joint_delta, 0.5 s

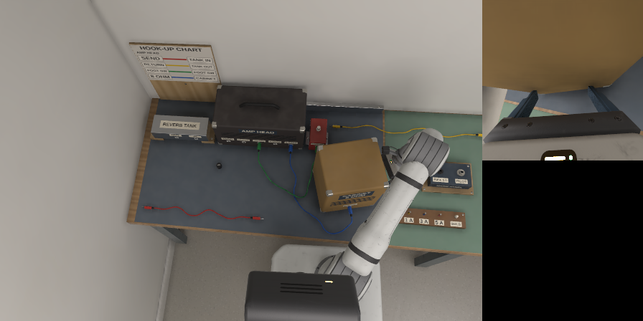R joints 30 59 96 18 62 40, 462 -166 64, -34 53 -78, 94 18 -29, 100. Torso joints 596. Base. Camera -47 175 1609, 34 11 -93, 7 -99 -10

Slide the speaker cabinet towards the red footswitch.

R472496528514495490500 B500500500
